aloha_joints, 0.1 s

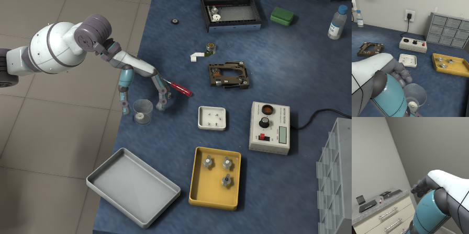R joints 60 32 -1 135 -115 67 -128, 637 -98 267, 13 87 -48, 93 5 35, 119, tips 21 -14 152, 30 130 154, 6 130 155. L joints 7 17 80 131 48 -80 53, 287 742 47, 64 -8 -76, -13 -99 0, 78, tips 22 -8 154, 30 -107 155, 6 -105 154. Torso joints 269. Camera 1332 346 1296, -59 28 -76, 36 93 7
[0.121, 0.303, 1.398, 2.281, 0.831, -1.392, 0.924, 0.65, 0.022, -0.008, 0.154, 0.030, -0.107, 0.155, 0.006, -0.105, 0.154, 1.055, 0.550, -0.012, 2.364, -2.001, 1.161, -2.230, 1.00, 0.021, -0.014, 0.152, 0.030, 0.130, 0.154, 0.006, 0.130, 0.155, 0.269]

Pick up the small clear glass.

[0.128, 0.296, 1.381, 2.281, 0.814, -1.381, 0.924, 0.53, 0.022, -0.018, 0.154, 0.030, -0.098, 0.155, 0.006, -0.100, 0.154, 1.054, 0.550, -0.012, 2.364, -2.000, 1.160, -2.230, 1.00, 0.021, -0.014, 0.152, 0.030, 0.130, 0.154, 0.006, 0.130, 0.155, 0.269]
